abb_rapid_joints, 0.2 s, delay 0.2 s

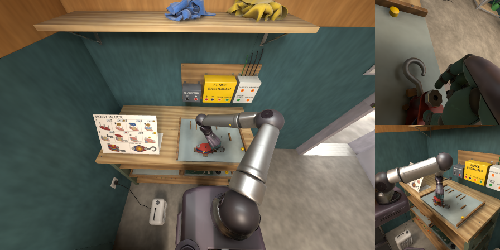R joints 29 77 58 94 107 -95 5, 465 -14 88, 1 0 -100, -63 -78 -1, 24, tips 14 20 124, 15 74 125, 7 43 70, -10 40 61, -22 40 55. Torso joints 825. Base. Camera 20 156 865, 63 2 -78, 3 -100 0
MoveAbsJ [29.2,76.7,58.3,93.5,106.6,-94.9,4.9], vmax, fine, tool0;
g_MoveTo 23.5;
Set_thumb [14.5,20.0,124.2];
Set_index [15.0,73.6,125.4];
Set_middle [6.7,43.5,69.5];
Set_ring [-10.1,40.0,60.8];
Set_little [-22.1,40.0,54.8];
Set_torso [824.7];
Set_base [0.0,0.0,0.0];

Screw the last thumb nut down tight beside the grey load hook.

MoveAbsJ [30.8,69.5,53.9,114.7,76.9,-82.3,-24.9], vmax, fine, tool0;
g_MoveTo 24.4;
Set_thumb [14.6,19.5,124.3];
Set_index [15.1,73.8,125.4];
Set_middle [6.2,43.7,73.8];
Set_ring [-10.1,40.2,64.0];
Set_little [-21.0,38.3,57.8];
Set_torso [825.6];
Set_base [0.0,-0.1,0.0];
